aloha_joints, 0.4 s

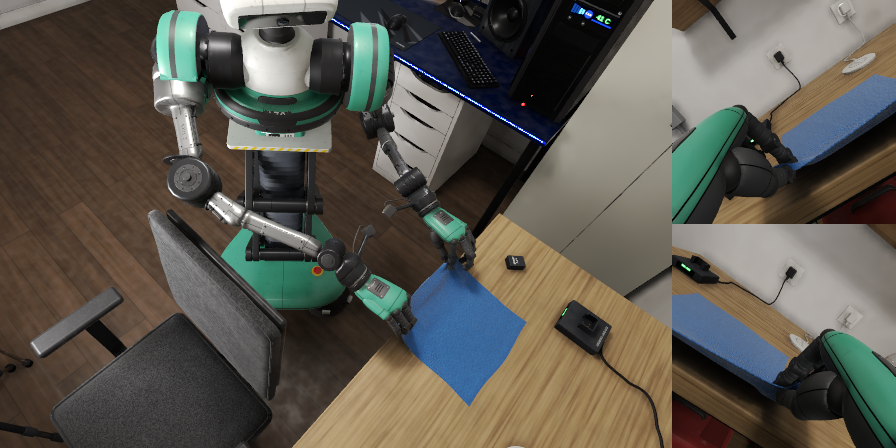R joints 70 -5 -84 63 -150 22 -140, 545 288 903, 26 43 -86, 54 67 50, 0, tips 10 46 123, 20 51 126, 4 59 126, -12 60 121, -28 64 109. L joints -24 11 20 137 -19 -50 44, 403 427 901, 47 29 -83, -64 -54 -55, 9, tips 13 -42 124, 21 -51 126, 4 -82 125, -12 -60 121, -27 -79 109. Torso joints 262. Camera 891 49 1758, -57 9 -82, 4 100 9
[-0.426, 0.190, 0.346, 2.397, -0.337, -0.865, 0.763, 0.09, 0.013, -0.042, 0.124, 0.021, -0.051, 0.126, 0.004, -0.082, 0.125, -0.012, -0.060, 0.121, -0.027, -0.079, 0.109, 1.227, -0.083, -1.469, 1.101, -2.618, 0.383, -2.435, 0.00, 0.010, 0.046, 0.123, 0.020, 0.051, 0.126, 0.004, 0.059, 0.126, -0.012, 0.060, 0.121, -0.028, 0.064, 0.109, 0.262]

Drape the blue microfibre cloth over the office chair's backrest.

[-0.470, 0.372, 0.489, 2.457, 0.128, -0.891, 0.631, 0.00, 0.017, -0.062, 0.116, 0.019, -0.036, 0.120, 0.004, -0.081, 0.125, -0.012, -0.059, 0.121, -0.027, -0.078, 0.109, 1.306, 0.021, -1.469, 1.234, -2.418, 0.451, -2.441, 0.00, 0.018, 0.063, 0.116, 0.019, 0.036, 0.120, 0.004, 0.053, 0.124, -0.012, 0.060, 0.121, -0.027, 0.065, 0.109, 0.262]
